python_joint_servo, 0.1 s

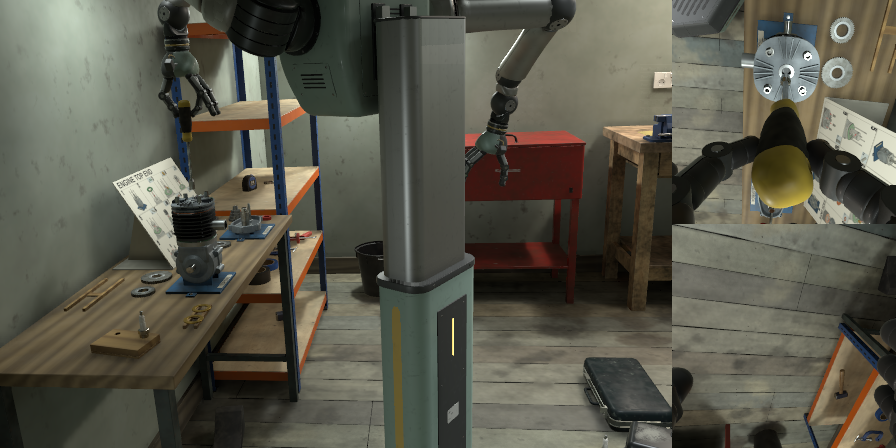R joints 84 137 -120 105 -44 7 6, 94 -634 202, 26 5 -96, 62 76 21, 117, tips 0 -68 145, 23 67 147, 0 67 147, -23 67 147. L joints 123 16 -117 93 -71 30 18, 550 77 467, 1 0 -100, 83 56 1, 24, tips 0 21 144, 23 -82 144, 0 -21 146, -23 -77 145. Torso joints 920. Base. Camera -784 1033 596, 64 -72 -27, -76 -65 -5
right.servo_j([1.467, 2.387, -2.098, 1.831, -0.777, 0.121, 0.106])
right.gripper.move(0.117)
right.move_thumb(0.000, -0.068, 0.145)
right.move_index(0.023, 0.067, 0.147)
right.move_middle(0.000, 0.067, 0.147)
right.move_ring(-0.023, 0.067, 0.147)
left.servo_j([2.145, 0.278, -2.047, 1.616, -1.242, 0.528, 0.321])
left.gripper.move(0.024)
left.move_thumb(0.000, 0.021, 0.144)
left.move_index(0.023, -0.082, 0.144)
left.move_middle(0.000, -0.021, 0.146)
left.move_ring(-0.023, -0.077, 0.145)
torso.move(0.920)
base.move(0.000, 0.000, 0.000)

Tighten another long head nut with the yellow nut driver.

right.gripper.move(0.118)
right.move_thumb(0.000, -0.069, 0.145)
right.move_index(0.023, 0.066, 0.147)
right.move_ring(-0.023, 0.066, 0.147)
left.servo_j([2.146, 0.286, -2.040, 1.635, -1.247, 0.523, 0.804])
left.gripper.move(0.010)
left.move_thumb(0.000, -0.004, 0.133)
left.move_index(0.023, -0.081, 0.144)
left.move_middle(0.000, 0.017, 0.126)
left.move_ring(-0.023, -0.077, 0.146)
